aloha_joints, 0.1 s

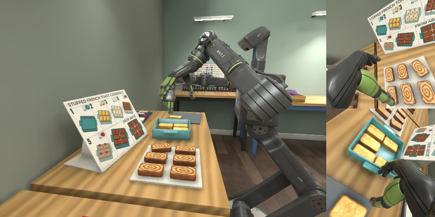R joints 92 36 -88 83 111 -76 -50, 505 -124 965, 2 -18 -98, -8 98 -18, 65, tips 15 7 125, 24 87 126, 6 87 125, -10 40 66, -21 39 60. L joints 108 82 -64 128 83 -109 63, 352 369 1140, 1 0 -100, -91 -42 -1, 96, tips 15 12 123, 21 -106 124, 4 -106 125, -13 -107 122, -28 -104 102. Torso joints 387. Base. Camera 209 1006 1247, 29 -93 -23, -95 -30 0
[1.889, 1.436, -1.116, 2.233, 1.454, -1.898, 1.103, 1.00, 0.015, 0.012, 0.123, 0.021, -0.106, 0.124, 0.004, -0.106, 0.125, -0.013, -0.107, 0.122, -0.028, -0.104, 0.102, 1.611, 0.628, -1.531, 1.444, 1.941, -1.327, -0.869, 0.68, 0.015, 0.007, 0.125, 0.024, 0.087, 0.126, 0.006, 0.087, 0.125, -0.010, 0.040, 0.066, -0.021, 0.039, 0.060, 0.387, 0.000, 0.000, 0.000]

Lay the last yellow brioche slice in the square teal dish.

[1.888, 1.440, -1.117, 2.232, 1.452, -1.895, 1.099, 1.00, 0.015, 0.012, 0.123, 0.021, -0.106, 0.124, 0.004, -0.106, 0.125, -0.013, -0.107, 0.122, -0.028, -0.104, 0.102, 1.554, 0.811, -1.496, 1.456, 2.037, -1.307, -1.008, 0.68, 0.015, 0.007, 0.125, 0.024, 0.087, 0.126, 0.006, 0.087, 0.125, -0.010, 0.040, 0.066, -0.021, 0.039, 0.060, 0.387, 0.000, 0.000, 0.000]
